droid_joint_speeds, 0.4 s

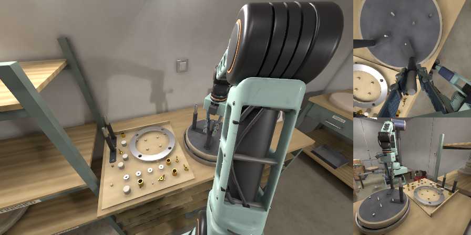R joints 28 15 -1 105 1 60 -157, 423 -210 213, 0 2 -100, -79 -61 -1, 25. Torso joints 350. Base. Camera 2 108 680, 75 -25 -61, -31 -95 0

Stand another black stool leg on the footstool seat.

[0.00, 0.05, 0.00, 0.05, 0.00, -0.10, 0.00, 0.99, 0.000, 0.000, 0.000, 0.000]
